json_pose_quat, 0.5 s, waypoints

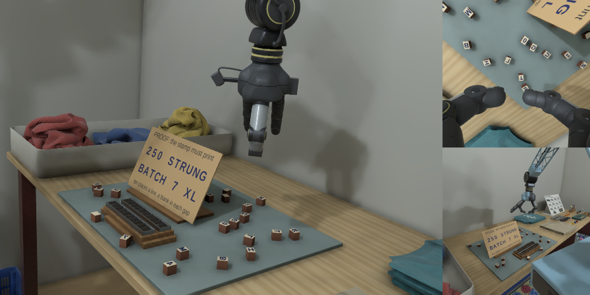R 735 -117 212, 3 6 -100, 53 85 7, 21, tips 0 -26 158, 30 125 157, 0 18 160, -30 125 157. Base. Camera 288 -922 443, 40 88 -25, 92 -39 8
{"arm": {"position": [0.735, -0.117, 0.212], "rotation": [0.006, 0.275, 0.961, 0.034], "gripper": 0.021, "thumb": [0.000, -0.026, 0.158], "index": [0.030, 0.125, 0.157], "middle": [0.000, 0.018, 0.160], "ring": [-0.030, 0.125, 0.157]}, "base": [0.000, 0.000, 0.000]}

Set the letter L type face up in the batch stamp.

{"arm": {"position": [0.731, -0.131, 0.063], "rotation": [0.020, 0.435, 0.899, 0.041], "gripper": 0.016, "thumb": [0.000, -0.021, 0.158], "index": [0.030, 0.123, 0.158], "ring": [-0.030, 0.123, 0.158]}}
